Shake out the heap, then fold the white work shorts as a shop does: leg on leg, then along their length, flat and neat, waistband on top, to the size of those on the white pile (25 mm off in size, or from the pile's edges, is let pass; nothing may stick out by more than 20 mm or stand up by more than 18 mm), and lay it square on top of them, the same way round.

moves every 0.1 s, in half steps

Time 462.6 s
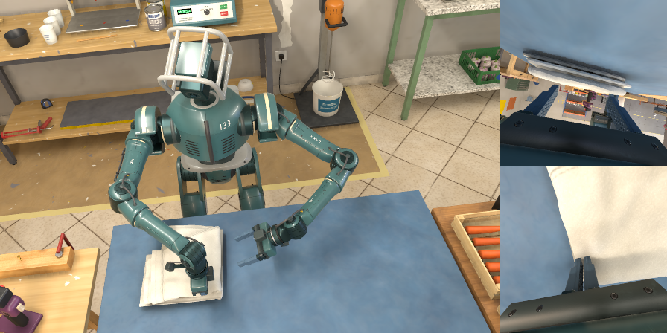C546 R444817413500600500490500600005e387750461 L471808444411544491510500401090e567771506

R503472501
R506464501
R517468504
R529480505
R534496504
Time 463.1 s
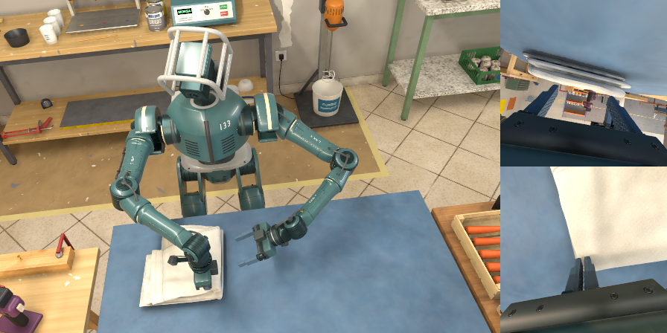C546 R448809414500600500490500600005e389746461 L471808444411544491510500401090e567771506

R532512506
R521526503
R508532502
R503532501
R500526500
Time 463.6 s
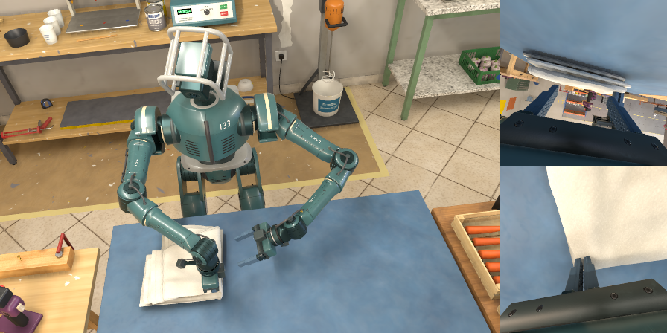C546 R453816415500600500490500600005e394750461 L471808444411544491510500401090e567771506

R500520500
R500518500
R500518500
hold
hold
R500514500
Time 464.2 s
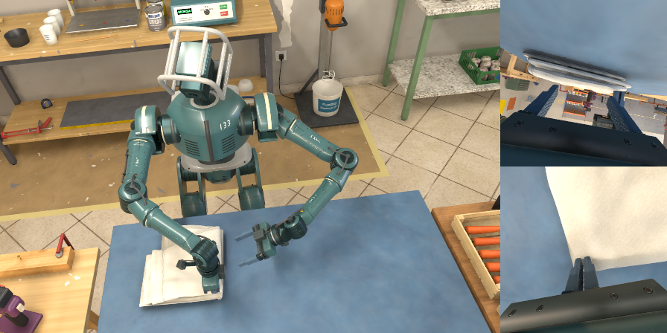C546 R453817415500600500490500600005e394751461 L471808444411544491510500401090e567771506

R500502500
R498488501
R498472501
R497458502
R492450503
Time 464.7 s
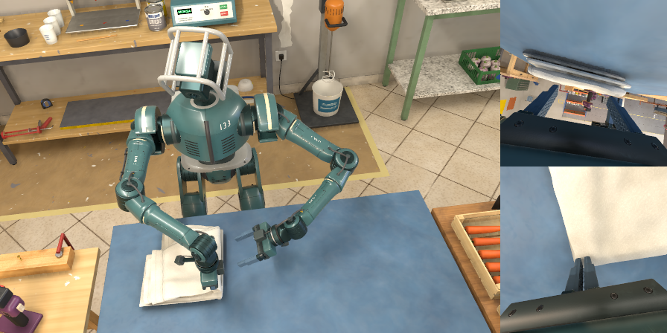C546 R452811415500600500490500600005e393748461 L471808444411544491510500401090e567771506

R489450505
R485458507
R485472507e482478502
R491486504
R496494500
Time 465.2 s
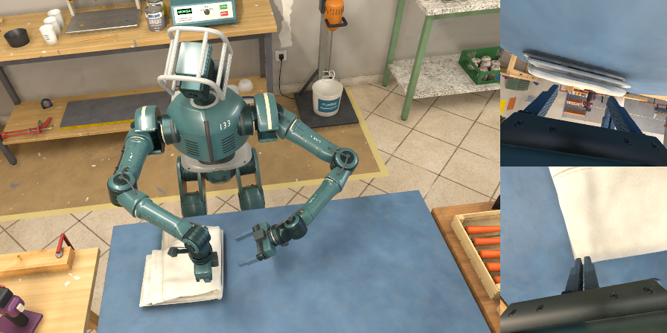C546 R449802416500600500490500600005e389742462 L471808444411544491510500401090e567771506

hold
hold
hold
R500496504500500500504 L503496501
R500490507500500500511 L506490501501500497503
R498478511 L509480503500500493500
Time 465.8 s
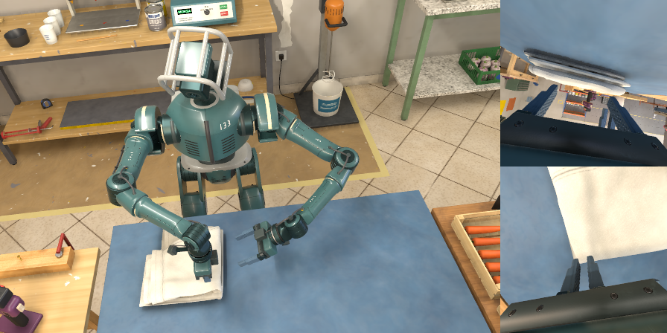C546 R449800417500600500490500600016e388741462 L472806444412546491510500401093e567770506

R496470517500500500511 L513474506501500490500
R496466524 L518470505501500487500
R496464527498498501511 L518468505501500487504
R497462528 L518466503501500487500
R498462530500500500511 L518468505501502487503
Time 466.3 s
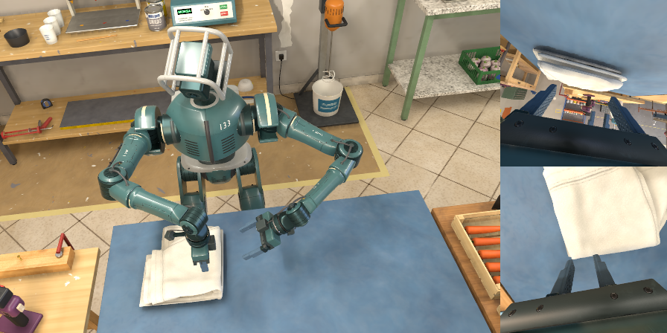C546 R448790424500600499489501599040e383735463 L477798445417556491511500401100e570761507

R499462532 L519466504501500487500
R498460530500500500516 L518466505501500487500
R498460534 L518466505501500487500
R499460536501500502522 L517468504501500487505
R499458539 L519466504501502487500
